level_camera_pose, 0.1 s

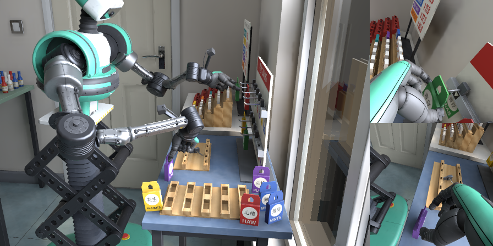R -40 496 1072, -40 91 12, 27 0 96, 23, tips 15 20 125, 15 73 125, 7 44 74, -10 40 66, -21 39 60. L 219 332 1403, 88 46 -8, -10 0 -100, 31, tips 14 -14 124, 15 -75 125, 6 -45 62, -10 -43 56, -22 -42 50. Base. Camera 583, 0 33 94, 100 0 0
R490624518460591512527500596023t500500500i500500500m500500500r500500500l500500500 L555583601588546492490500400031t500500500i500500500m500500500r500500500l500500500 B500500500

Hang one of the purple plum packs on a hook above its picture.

R490624518460591512527500596044t500484500i500516500r500500499l500500499 L557583601588547492491500400016t501485498i501514498
